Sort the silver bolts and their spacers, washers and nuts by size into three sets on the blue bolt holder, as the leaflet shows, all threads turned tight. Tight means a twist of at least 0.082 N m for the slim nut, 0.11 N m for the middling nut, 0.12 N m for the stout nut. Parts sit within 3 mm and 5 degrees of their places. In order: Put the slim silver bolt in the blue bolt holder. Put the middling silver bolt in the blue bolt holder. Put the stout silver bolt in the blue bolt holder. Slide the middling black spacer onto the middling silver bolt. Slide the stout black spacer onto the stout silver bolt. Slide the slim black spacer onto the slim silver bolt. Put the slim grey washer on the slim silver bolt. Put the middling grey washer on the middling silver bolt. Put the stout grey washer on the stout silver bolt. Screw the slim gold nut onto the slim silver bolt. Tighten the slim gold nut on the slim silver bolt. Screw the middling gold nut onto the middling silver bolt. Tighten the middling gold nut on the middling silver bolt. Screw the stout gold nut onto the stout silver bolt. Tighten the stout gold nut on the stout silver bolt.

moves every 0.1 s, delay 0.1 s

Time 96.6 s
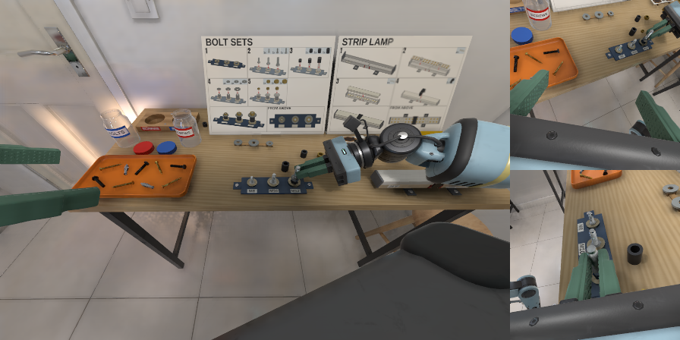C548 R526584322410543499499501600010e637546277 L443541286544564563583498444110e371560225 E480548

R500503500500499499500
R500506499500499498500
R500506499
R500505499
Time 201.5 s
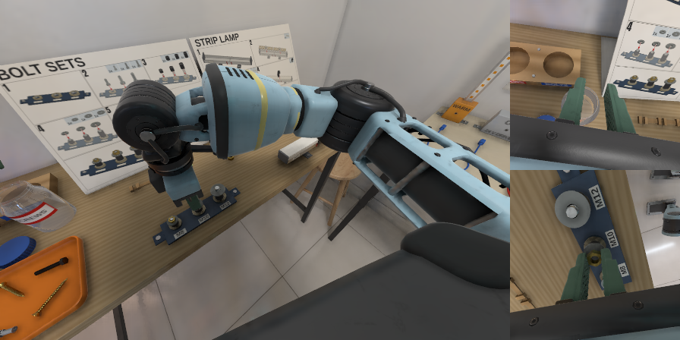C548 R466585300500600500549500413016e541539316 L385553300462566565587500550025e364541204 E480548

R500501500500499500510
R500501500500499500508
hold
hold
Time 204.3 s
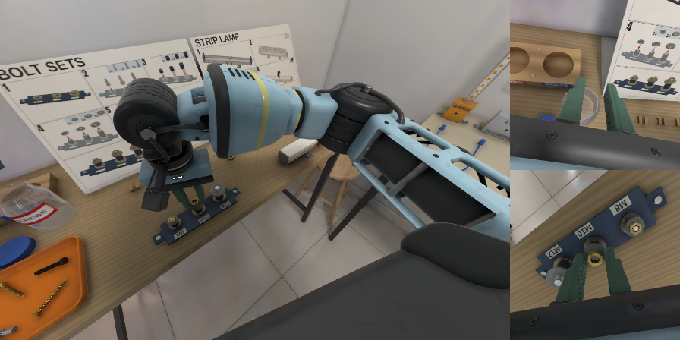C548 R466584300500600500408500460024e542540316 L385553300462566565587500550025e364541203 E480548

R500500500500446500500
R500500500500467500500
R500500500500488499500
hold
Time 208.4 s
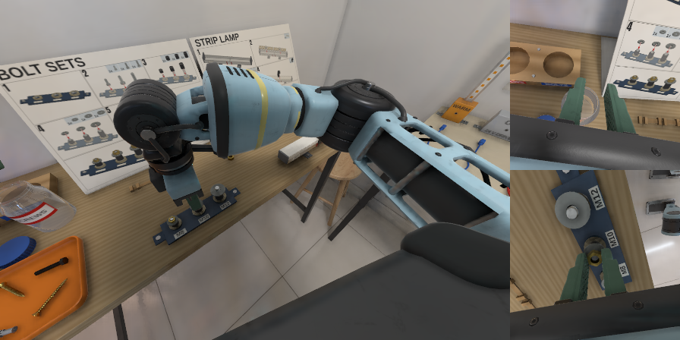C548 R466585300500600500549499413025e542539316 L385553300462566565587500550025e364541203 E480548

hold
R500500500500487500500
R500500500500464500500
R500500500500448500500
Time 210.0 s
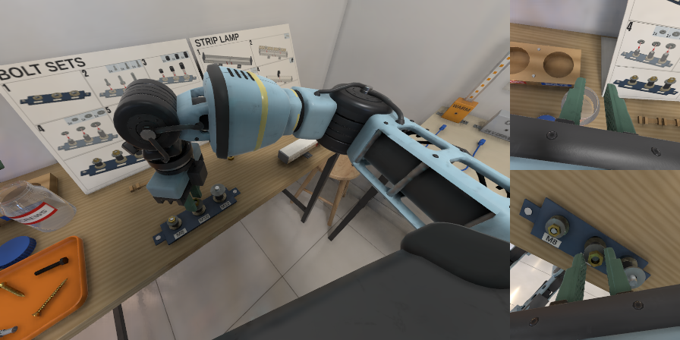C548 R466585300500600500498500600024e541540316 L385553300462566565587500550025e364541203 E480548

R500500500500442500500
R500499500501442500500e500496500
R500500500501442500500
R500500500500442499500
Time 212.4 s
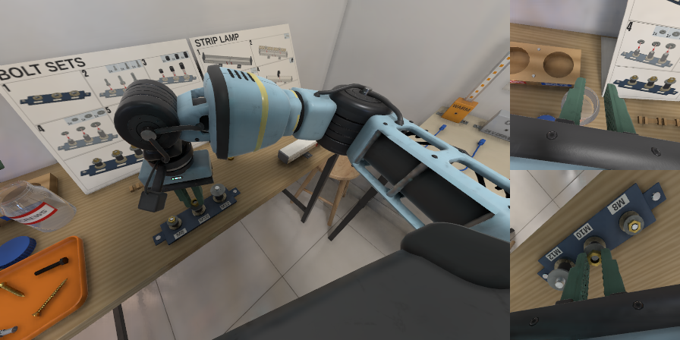C548 R466585300500600500401500486016e541541316 L385553300462566565587500550025e364541203 E480548

R500501499499558500500
R500500500500558500500
R499500500500558500500
R499500500500558501500
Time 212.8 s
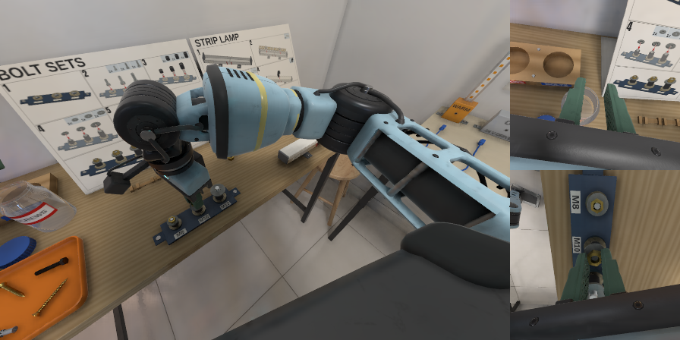C548 R466585300501600500426501567016e541540316 L385553300462566565587500550025e364541203 E480548

R500501500500558501500
R500501500500558501500
R500500500500558500500e500496500
R499500500499558500500
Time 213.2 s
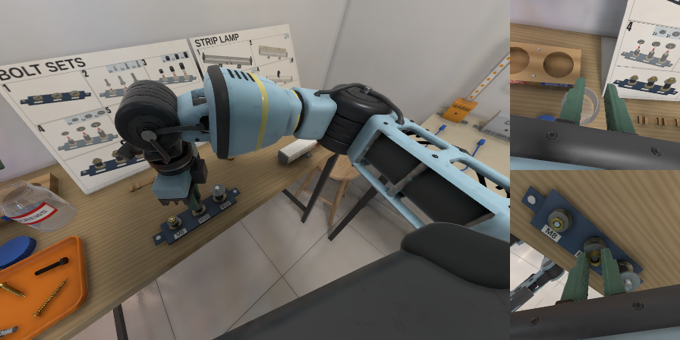C548 R466585300500600500504500600016e542540316 L385553300462566565587500550025e364541204 E480548

R499500500499558500500
R500500500500557500500
R500501499500558500500
R500501499500558501500
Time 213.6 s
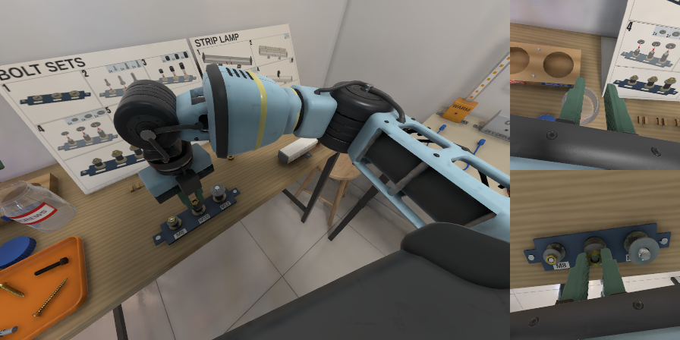C548 R466585300501600499579500561016e541539316 L385553300462566565587500550025e364541203 E480548

R499500500500558500500
R499500500500558500500
R500500500500558500500
R500500500500558501500e503497501
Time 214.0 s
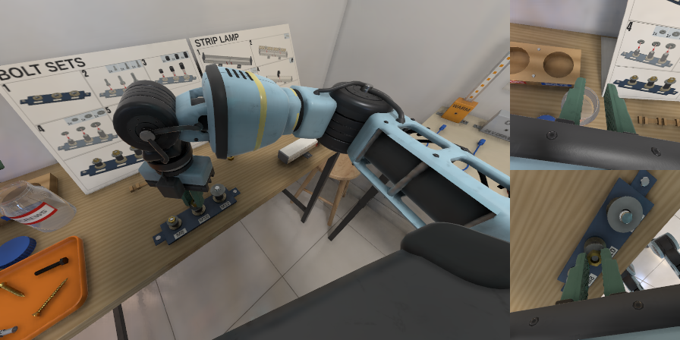C548 R466585300501600500598499478016e541540316 L385553300462566565587500550025e364541203 E480548

R500500500500558501500
R500500500500554500500
R500500500499534500500
hold
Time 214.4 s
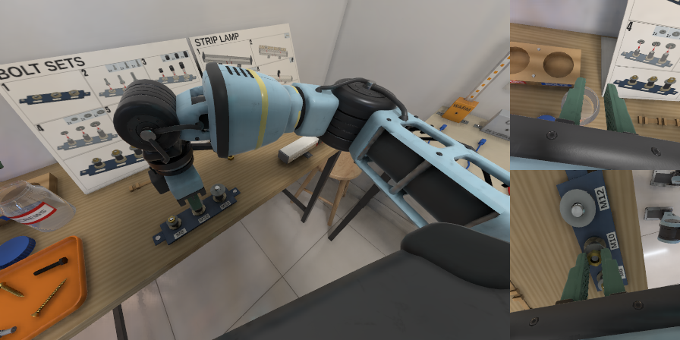C548 R466585300501600500552500415016e542538316 L385552300462566565587500550025e364541203 E480548

R500500500500502500500
hold
hold
R500500500500499500510
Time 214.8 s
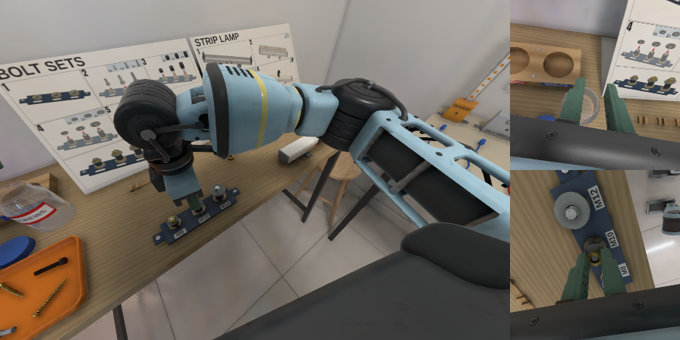C548 R466585300501600500548499412016e542538316 L385552300462566565587500550025e364541204 E480548

R500500500500500500508
R500500500500500500500
hold
R500500500500496500500
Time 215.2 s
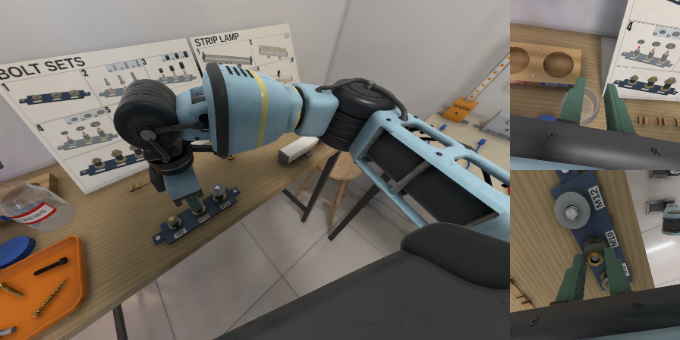C548 R466585300500600500548499412024e542538316 L385552300462566565587500550025e364541204 E480548

R500500500500476500500
R500500500500454500500
R500500500500444500500
R500500500500442500500
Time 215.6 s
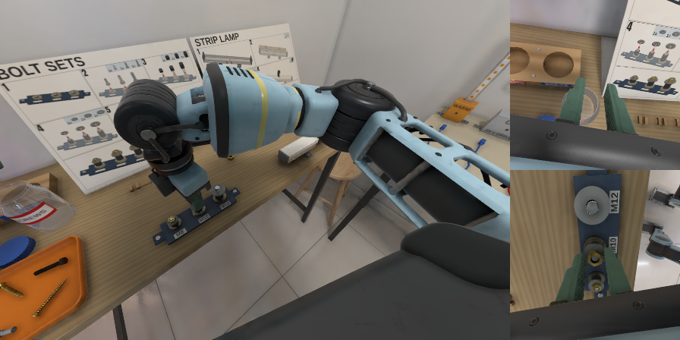C548 R466585300500600499582499443024e542539316 L385553300462566565587500550025e364541204 E480548

R500500500500442500500
R500500500500443500500
R500500500501442500500
R499500500501442500500
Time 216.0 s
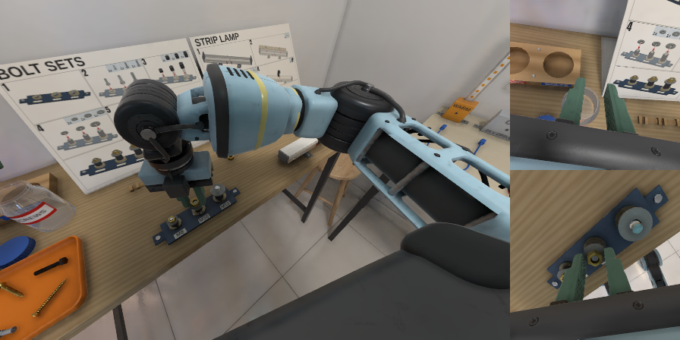C548 R466585300501600499596500526024e542539316 L385553300462566565587500550025e364541204 E480548

R499500500500442500500
R500500500500442500500
R501500500500442500500
R500500500500443500500
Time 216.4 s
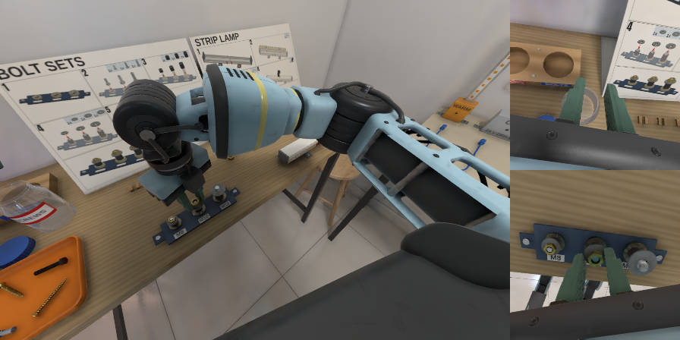C548 R466585300500600500541500591024e541540316 L385553300462566565587500550025e364541204 E480548

R500500500500442500500
R500500500500442500500
R500500500500442500500
R500500500500442500500e500497500
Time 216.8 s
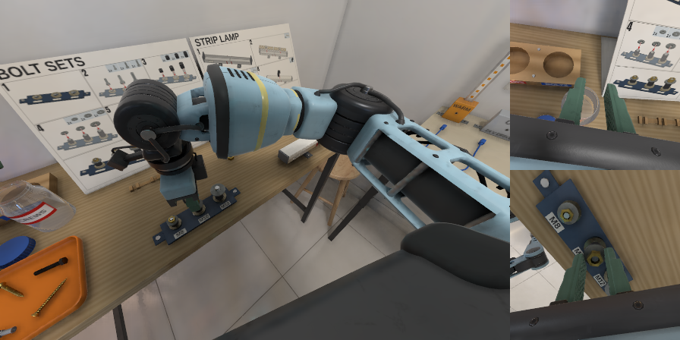C548 R466585300500600500457501590024e542540316 L385552300462566565587500550025e364541204 E480548

R500501500500442500500
R500500500500443500500
R500500500500443500500
R500500500500442500500
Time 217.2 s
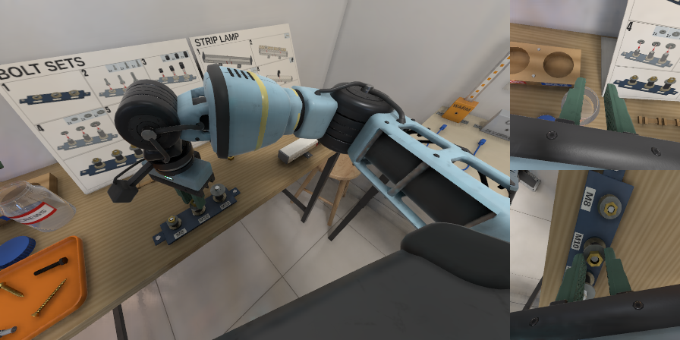C548 R466585300500600499403500525024e542540316 L385553300462566565587500550025e364541204 E480548

R500500500501442500500
R500500500501442500500
R500500500500442500500
R500500500500446499500
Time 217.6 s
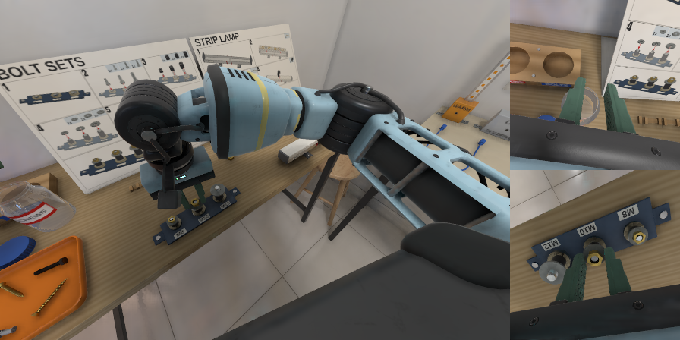C548 R466585300500600500419500442024e542540316 L385553300462566565587500550025e364541203 E480548

R500500500500466499500
R500500500500488500500
R500500500
hold
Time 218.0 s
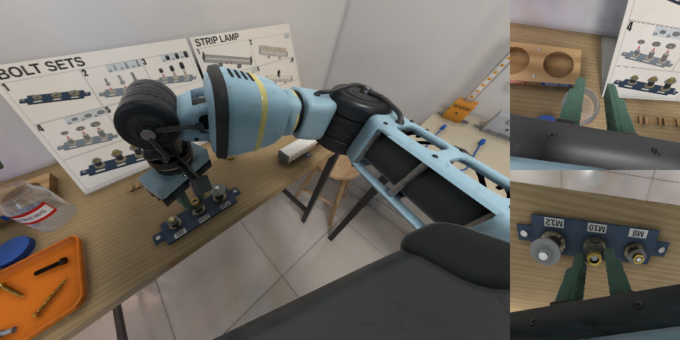C548 R466585300500600499449500414024e541540316 L385553300462566565587500550025e364541204 E480548

R500500500500500500489
hold
hold
hold
R500500500500504500496
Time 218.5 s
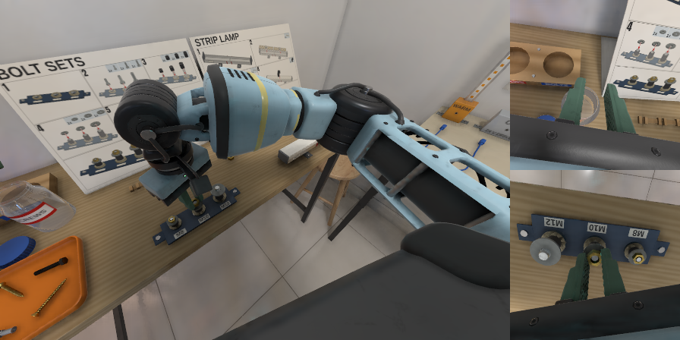C548 R466585300500600499449500414017e541540316 L385553300462566565587500550025e364541203 E480548

R500500500500524500500
R500500500500546500500
R500500500500556500500
R500500500500558500500e500497500
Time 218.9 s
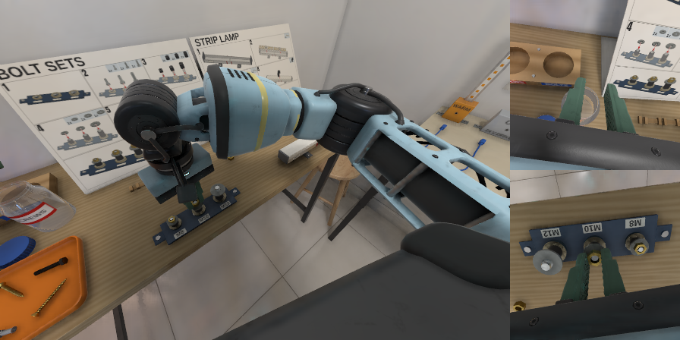C548 R466585300500600500422500437016e541540316 L385553300462566565587500550025e364541203 E480548

R500500500500558500500
R500500500499558500500
R500500499499558500500
R500500499500558500500
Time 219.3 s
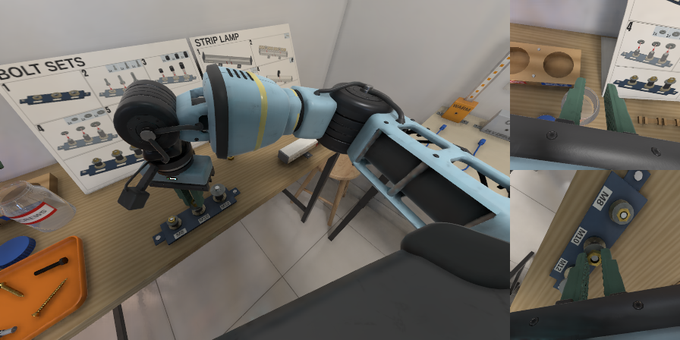C548 R466585300501600499402501520016e541540316 L385553300462566565587500550025e364541204 E480548

R500500499500558500500
R500500499500557501500
R500500500500557501500
R499500500499558500500
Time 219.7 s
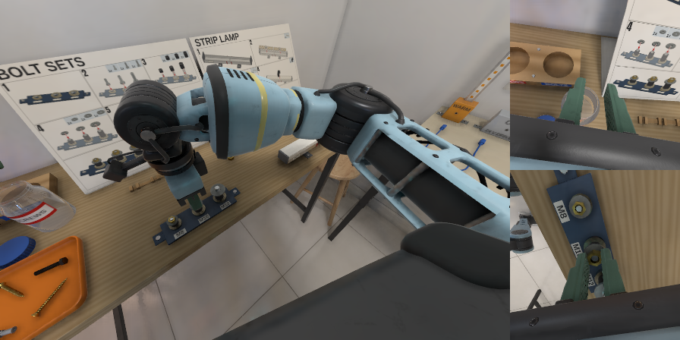C548 R466585300500600500452500588016e542540316 L385553300462566565587500550025e364541203 E480548

R499500500499558500500e500497500
R499500500500558500500
R500500500500558500500
R500500500500558500500
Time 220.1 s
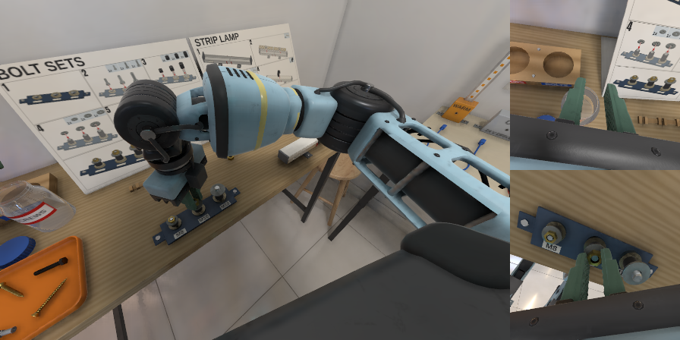C548 R466585300501600499536500593016e541539316 L385553300462566565587500550025e364541203 E480548

R500500500500558500500
R499500500500558500500
R499500500500558500500
R499500500500558501500
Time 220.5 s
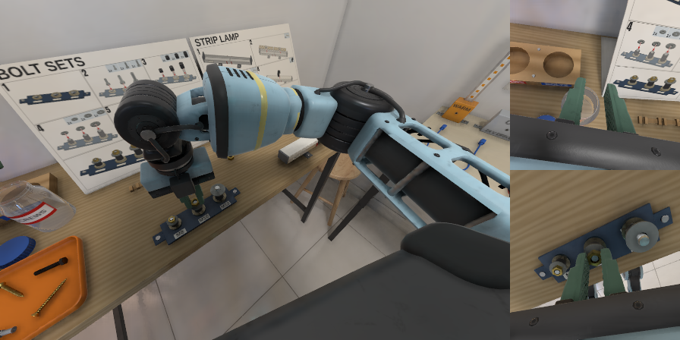C548 R466585300501600499595499532016e541539316 L385553300462566565587500550025e364541203 E480548

R500500500500557501500
R500500500500557500500
R499500500500558500500e501496500
R499500500500554500500
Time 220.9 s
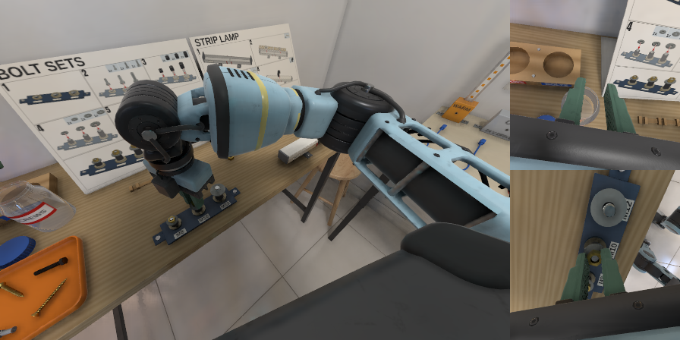C548 R466585300501600499586499448016e542540316 L385553300462566565587500550025e364541203 E480548

R500500500500534500500
hold
hold
hold
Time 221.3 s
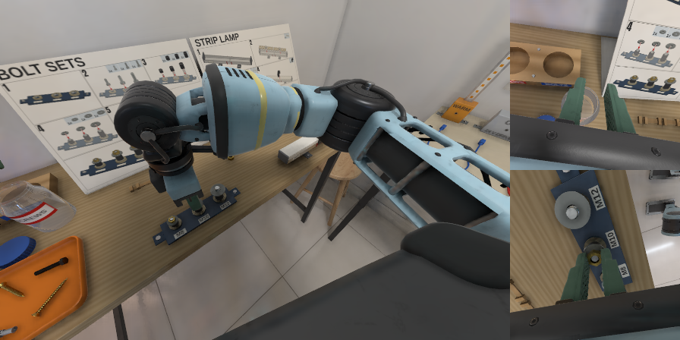C548 R466585300501600500549499413016e542539316 L385553300462566565587500550025e364541204 E480548

R500500500500500500510
R500500500500500500508
hold
hold
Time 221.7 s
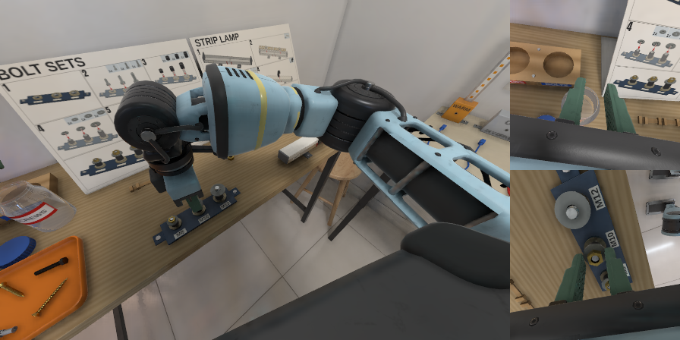C548 R466585300501600499549499413024e542539316 L385553300462566565587500550025e364541203 E480548

R500500500500487500500
R500500500500464500500
R500500500500448500500
R500500500500443500500
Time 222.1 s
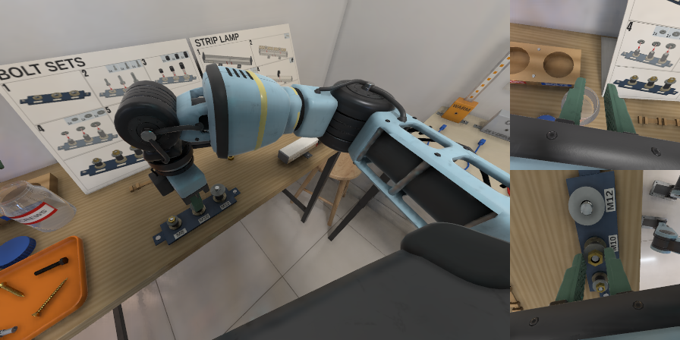C548 R466585300501600499576499435024e542539316 L385553300462566565587500550025e364541203 E480548

R500500500500442500500
R500500500500442500500
R500500500500442500500
R500500500500442500500
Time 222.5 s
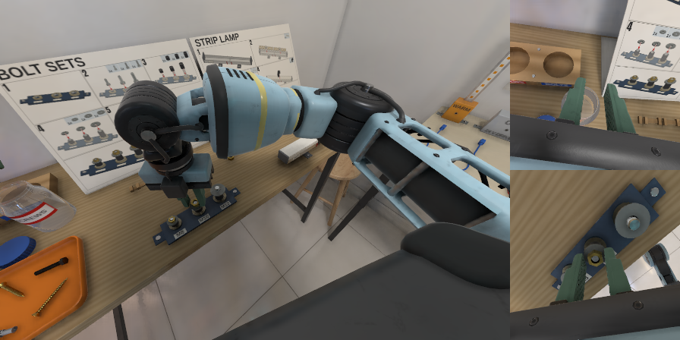C548 R466585300501600499599499516024e541540316 L385553300462566565587500550025e364541203 E480548

R500500500500442500500
R500500500500443500500
R500500500500442501500
R500500500500442501500
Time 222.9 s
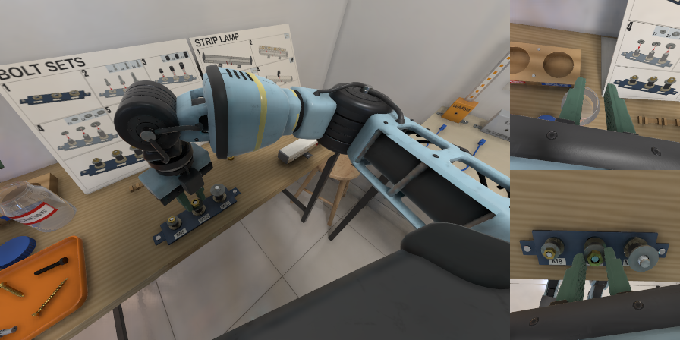C548 R466585300501600499551500586024e541540316 L385553300462566565587500550025e364541203 E480548

R500500500500442500500
R500500499500442500500
R500501499500442500500
R500501500500443500500
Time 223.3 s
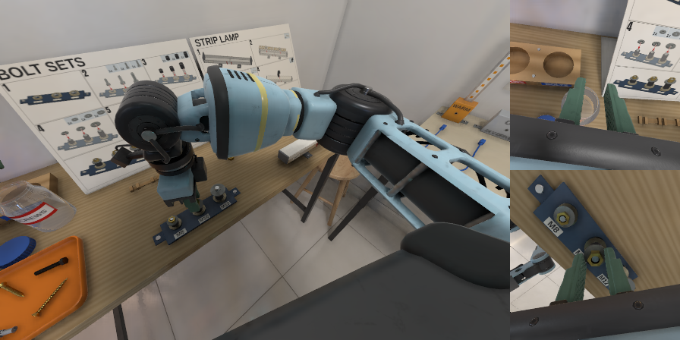C548 R466585300500600499466501594024e542540316 L385553300462566565587500550025e364541203 E480548

R500500500500443500500
R500499500500442500500
R500500500501442500500
R500500500501442500500
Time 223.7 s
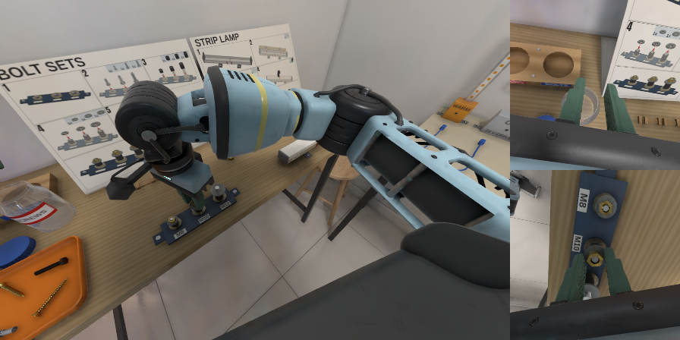C548 R466585300500600499406501535024e541541316 L385553300462566565587500550025e364541203 E480548

R500500500500442500500
R500500501500442500500
R500500501500442500500
R500500500500442500500e500496500
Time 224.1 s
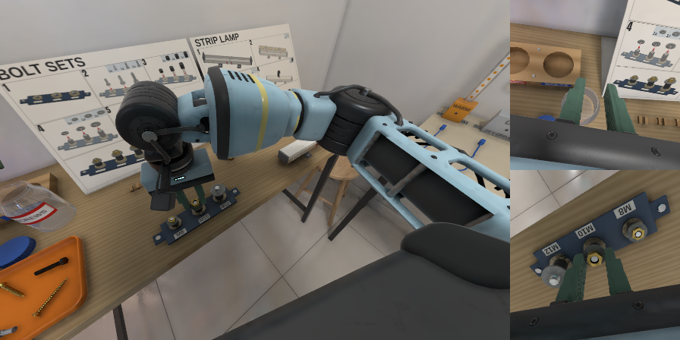C548 R466585300500600499413500451024e542541316 L385553300462566565587500550025e364541203 E480548

R500500500500455500500
R500500500500479500500
hold
hold
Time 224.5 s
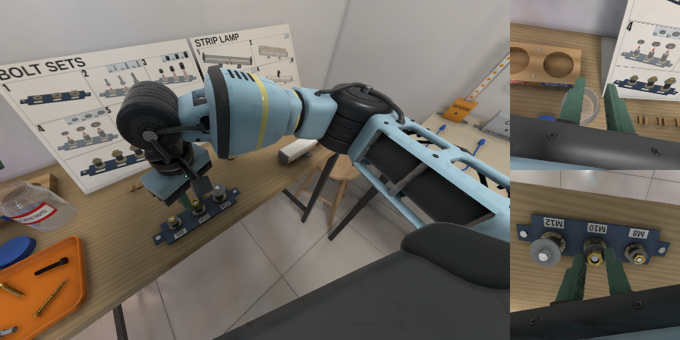C548 R466586300500600499449499414024e542540316 L385553300462566565587500550025e364541204 E480548

R500500500500500500489
hold
hold
hold
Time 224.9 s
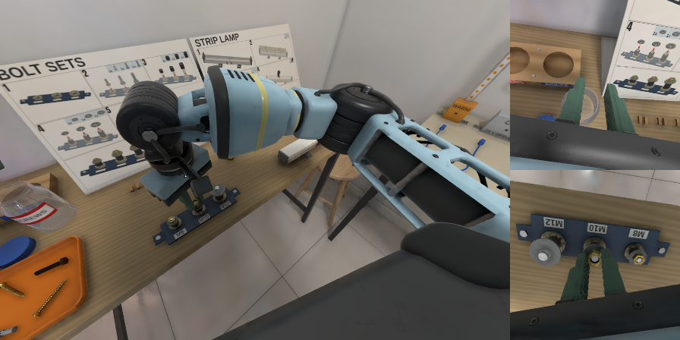C548 R466586300500600499449499414017e542540316 L385553300462566565587500550025e364541203 E480548

R500500500500504500500
R500500500500524500496
R500500500500546500500
R500500500500556500500
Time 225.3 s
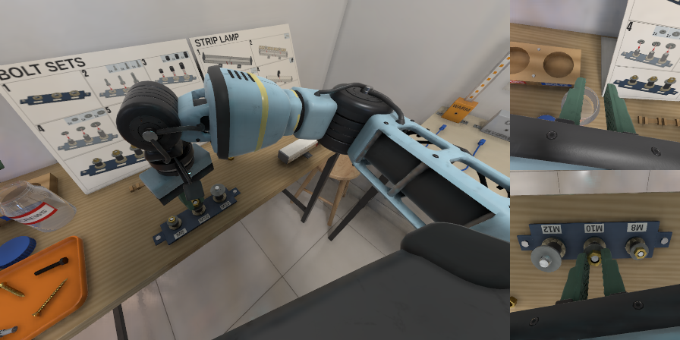C548 R466586300500600499429500429016e542540316 L385553300462566565587500550025e364541203 E480548

R500500500500558500500
R500500499500558500500
R500500499500558500500
R499500499499558500500
